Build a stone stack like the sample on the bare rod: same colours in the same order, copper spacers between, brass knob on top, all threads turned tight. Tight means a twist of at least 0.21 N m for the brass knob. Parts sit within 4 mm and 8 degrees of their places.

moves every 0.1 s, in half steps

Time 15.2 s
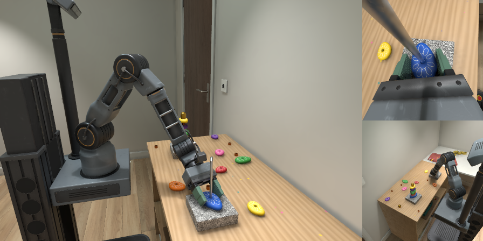C516 R522609397542556428414500449056e457509446

hold
hold
R502500499499498498515
hold
R502500499500500500500
hold
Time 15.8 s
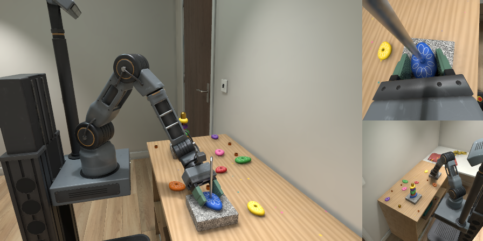C516 R522609397542556429414500449058e457509446

hold
hold
R494494509
R487484523
R479464540
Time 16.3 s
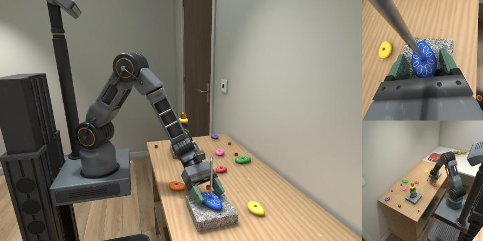C516 R521607399542556429414500449071e456508447

R473440554501498497500
R474420558499494491465
R478408558497492485500
R487406557498492482500
R493404558500492478500
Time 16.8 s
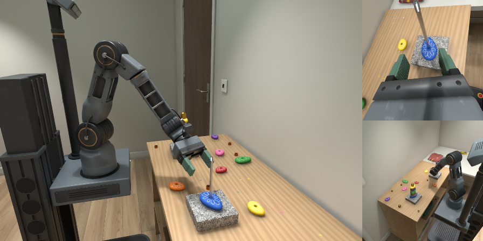C516 R516587414551551430417507445063e436497456

R496406560501490476500
R497406564502490474500
R500410569504488473500
R504416574505486475500
R507420579506484477500
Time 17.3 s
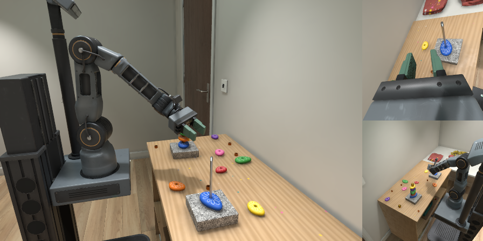C516 R515564431568539437427526437036e413493460

R507424584507482478500
R506432589510482482500
R502440594511480483500
R497452600511476488500
R491464606511474491500
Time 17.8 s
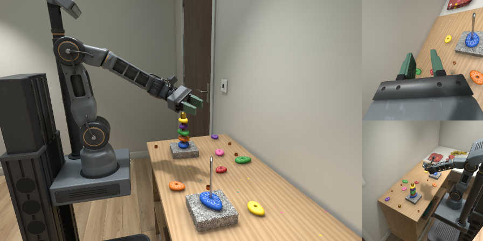C516 R516547455583531453444542429036e401494456

R485480611509474496500
R477498611507472500500
R468516607506472506500
R461532600504472509500
R456544596502472513500
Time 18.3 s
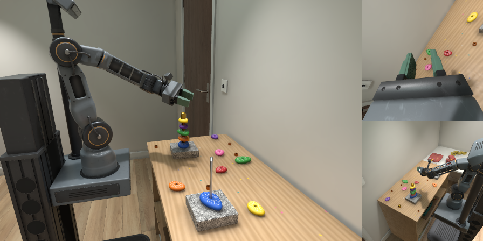C516 R509547483591535476461547421036e400495451

R452552591498474516500
R448562585495474518500
R446568579490476518500
R443574574487476520500
R443578569485478522500
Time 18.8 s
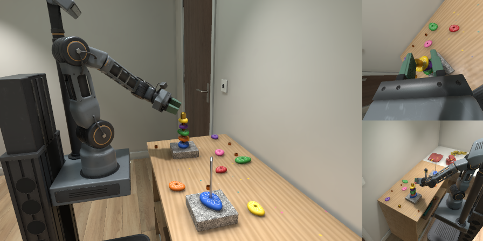C516 R495562504588547493473537411036e406494451

R443580562484480520500
R440582559482480519500
R441582556480480520500
R440584554477480520500
R440584551475480517500
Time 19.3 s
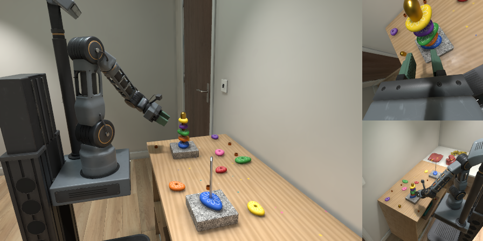C516 R480583519579561499485518403036e414494464

R438586548474480515500
R440586544478482510500
R442584543484486505500
R448574537491492504500
R459558529
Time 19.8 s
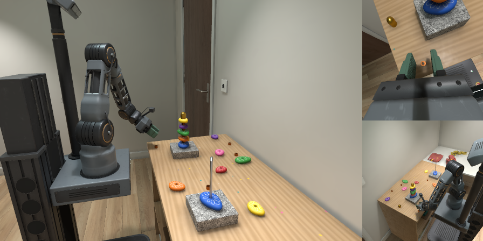C516 R464604531575566498497500400036e418499487

R475534517
R490516507
hold
hold
hold
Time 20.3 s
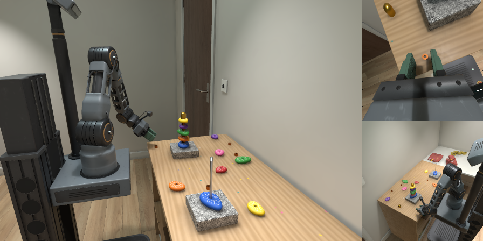C516 R461608533575567498497500400036e418501493

hold
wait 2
R509514499
R515528497
R521540496
R522540497
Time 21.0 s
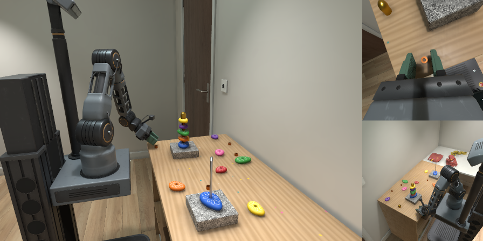C516 R465614532575567498497500400036e420503497

R518536498
R512526499
R504512499
hold
R500500500
R500500500500500500464
hold
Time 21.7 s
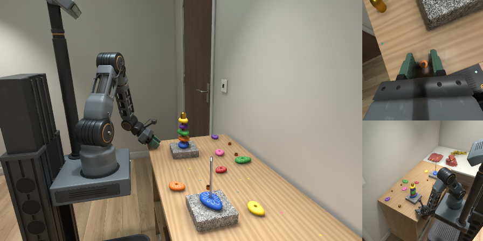C516 R467619532575567498497500400036e422507502

hold
hold
hold
hold
hold
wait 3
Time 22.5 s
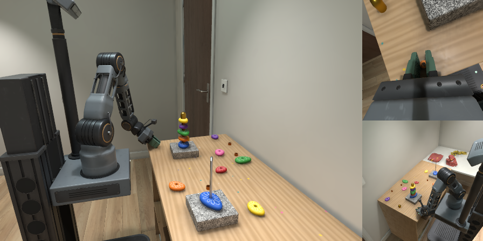C516 R467619532575567498497500400016e422507502

R502478499
R503454498
R510424493
R518406488504502499500
R528396484516502499500
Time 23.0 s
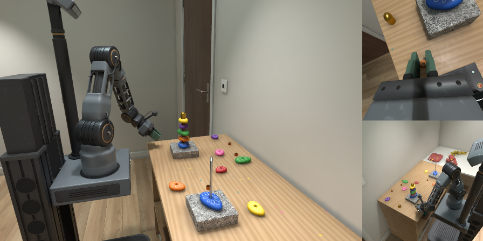C516 R469605531574567499497501400016e420499488

R536396481527502497500
R542400477530498495500
R547404474528494496500
R551406469527490494500
R555408464523488492500
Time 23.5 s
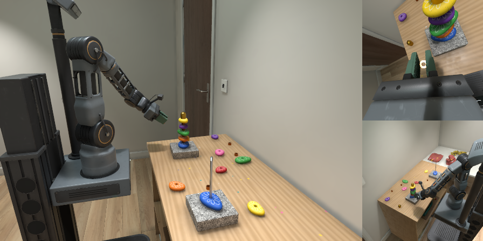C516 R480579525576563517501526403016e412493458

R559414459517488486500
R561416455512490485500
R562422449508492483500
R563424444505494482500
R565432438498494482500
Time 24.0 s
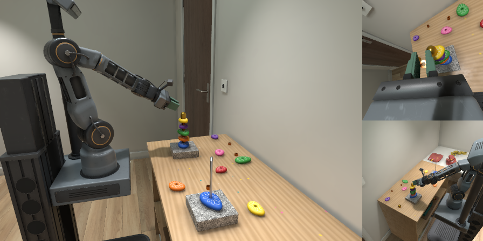C516 R494560514580552530513535407016e398496447

R564436434493496483500
R564442426492496484500
R562446420487498484500
R561454414484498487500
R559460411483498489500
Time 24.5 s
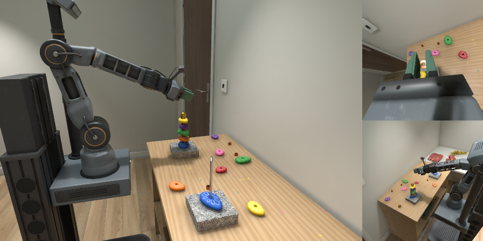C516 R512544493586542530522524405016e393496453

R554468407481496493500
R550474405479496494500
R545486401479496497500
R541494396478496500500
R534502391479494502500
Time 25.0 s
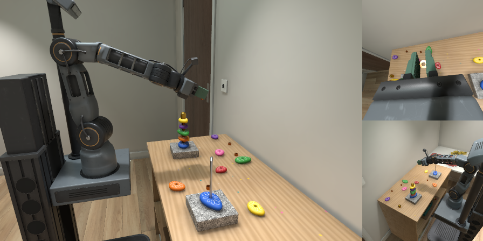C516 R525538468586544527527506404016e400495461

R527508391482492505500
R519516391481490508500
R513524393482490509500
R507530395486488512500
R501536396489486512500
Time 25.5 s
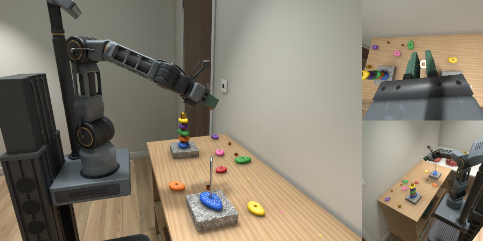C516 R529543440580554528536494407016e414494459

R497542397490484514500
R490544398492482513500
R485548402494482513500
R480552405497484514500
R477554407501490512500
